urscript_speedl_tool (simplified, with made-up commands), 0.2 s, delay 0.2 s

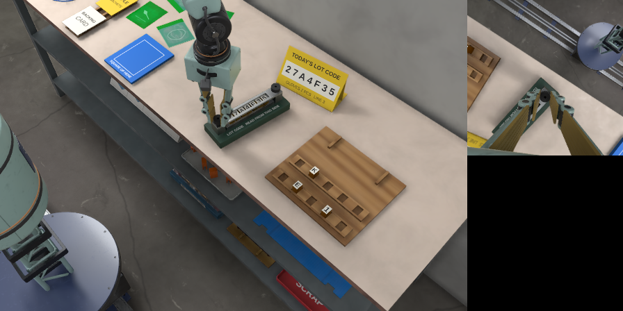R -71 1070 878, 0 100 0, -93 0 36, 27. Base. Camera 1986, -2 82 57, 100 3 0

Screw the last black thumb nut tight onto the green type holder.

speedl(in_tool([0.000, 0.002, 0.001, -0.03, -0.02, 1.52]), a=5)
rq_move(227)
set_base([0.000, 0.000, 0.00])
